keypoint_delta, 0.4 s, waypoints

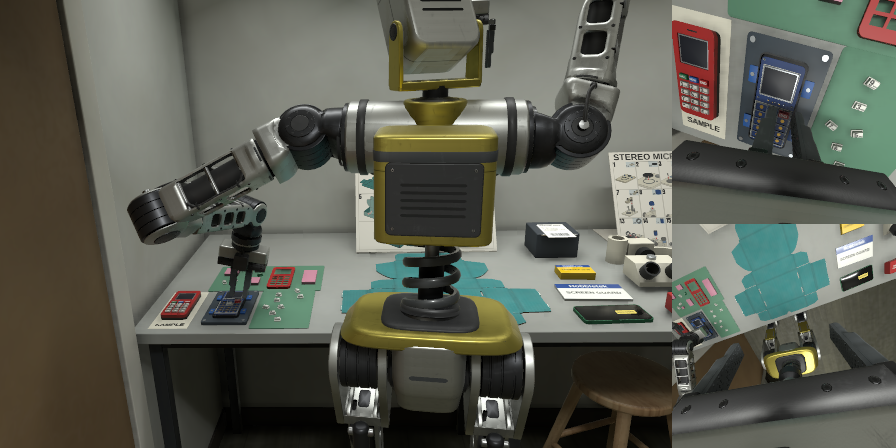R 257 34 1181, 0 100 0, 99 0 -17, 110. L -250 546 1174, -21 98 5, 98 22 -3, 20. Base. Camera 589, -1 31 95, 100 3 0

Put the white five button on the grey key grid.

R500500500 L535485499525501496525509482
